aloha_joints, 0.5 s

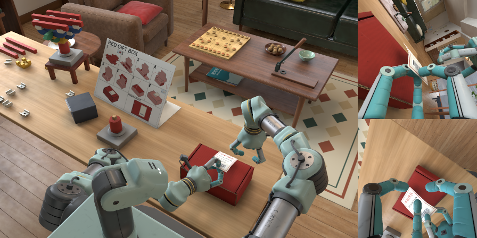R joints 106 10 -110 68 -103 89 28, 625 -49 907, 16 0 -99, -99 -2 -16, 39, tips 0 -28 133, 24 13 133, -24 14 132. L joints 55 28 -87 125 8 -99 -67, 549 31 866, 96 -22 -17, 17 -4 98, 0, tips 0 11 132, 5 -2 132, -5 -2 132. Torso joints 264. Base. Camera -193 -281 1806, 62 41 -67, 55 -84 0
[0.954, 0.493, -1.518, 2.187, 0.133, -1.729, -1.172, 0.00, 0.000, 0.011, 0.132, 0.005, -0.002, 0.132, -0.005, -0.002, 0.132, 1.850, 0.176, -1.928, 1.184, -1.791, 1.550, 0.485, 0.28, 0.000, -0.028, 0.133, 0.024, 0.013, 0.133, -0.024, 0.014, 0.132, 0.264, 0.000, 0.000, 0.000]

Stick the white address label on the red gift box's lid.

[0.954, 0.493, -1.518, 2.188, 0.133, -1.729, -1.172, 0.08, 0.000, -0.005, 0.120, -0.014, 0.008, 0.111, 0.016, 0.010, 0.110, 1.744, -0.074, -1.932, 0.855, -1.781, 1.543, 0.428, 0.28, 0.000, -0.028, 0.133, 0.024, 0.014, 0.133, -0.024, 0.014, 0.133, 0.264, 0.000, 0.000, 0.000]
